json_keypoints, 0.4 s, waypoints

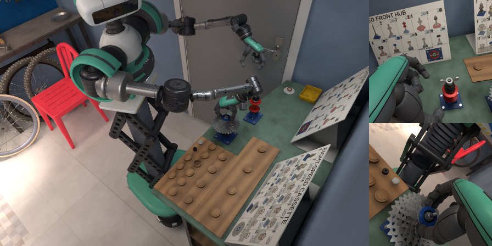R 445 -7 145, -1 -1 -100, -99 10 1, 37, tips 15 21 125, 24 71 125, 6 75 126, -10 40 66, -21 39 59. L 525 214 271, -8 -42 -90, -98 19 -1, 40, tips 15 -9 117, 15 -85 118, 6 -43 75, -9 -40 66, -21 -39 60. Base. Camera 567 -792 995, -26 62 -74, 95 28 -10
{"right": {"points": [447.1, -6.1, 264.6, 473.6, -10.2, 144.2, 417.1, -4.2, 145.0], "thumb": [15.0, 21.2, 124.7], "index": [23.6, 71.1, 125.1], "middle": [6.1, 74.8, 125.8], "ring": [-9.7, 40.0, 66.1], "little": [-21.3, 39.0, 59.5]}, "left": {"points": [534.1, 264.5, 379.8, 495.2, 219.8, 271.1, 554.5, 208.0, 271.6], "thumb": [15.3, -8.5, 117.0], "index": [14.7, -84.6, 118.5], "middle": [6.4, -43.4, 74.7], "ring": [-9.5, -40.4, 65.5], "little": [-20.9, -38.9, 59.7]}, "base": [0.0, 0.0, 0.000]}

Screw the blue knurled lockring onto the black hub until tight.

{"right": {"points": [445.9, -7.0, 263.1, 462.1, -18.0, 143.0, 427.6, 4.3, 143.3], "thumb": [15.9, 35.0, 121.5], "index": [22.7, 65.7, 124.1], "middle": [6.1, 66.3, 123.8], "ring": [-9.7, 40.0, 63.6], "little": [-20.3, 39.0, 56.5]}, "left": {"points": [534.5, 264.6, 379.8, 495.7, 219.9, 271.1, 554.8, 208.2, 271.6], "thumb": [15.8, -9.0, 117.0], "index": [15.1, -84.1, 118.0], "middle": [6.4, -43.4, 74.6], "ring": [-9.5, -40.4, 64.6], "little": [-20.7, -38.8, 59.7]}, "base": [0.2, 0.4, 0.000]}
